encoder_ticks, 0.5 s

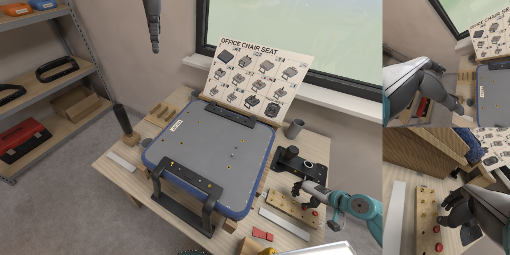R joints -29 35 19 93 65 -40 -38, 283 -468 71, 0 0 -100, 98 18 0, 26, tips 15 26 125, 24 68 125, 7 67 125. L joints 125 9 -99 73 87 -78 64, 561 14 590, 0 0 -100, -100 0 0, 96, tips 15 12 123, 21 -106 124, 4 -106 125. Torso joints 392. Base. Camera 120 -11 746, 66 -9 -75, -14 -99 0
1723,2445,2265,3110,2786,1592,1613,26,15,26,125,24,68,125,7,67,125,3471,2154,917,2874,3043,1156,2777,96,15,12,123,21,-106,124,4,-106,125,392,0,0,2048

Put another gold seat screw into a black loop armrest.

1759,2427,2226,3040,2804,1628,1556,19,16,32,124,24,65,125,6,64,125,3471,2154,917,2875,3043,1156,2777,96,15,12,123,21,-106,124,4,-106,125,392,0,0,2048
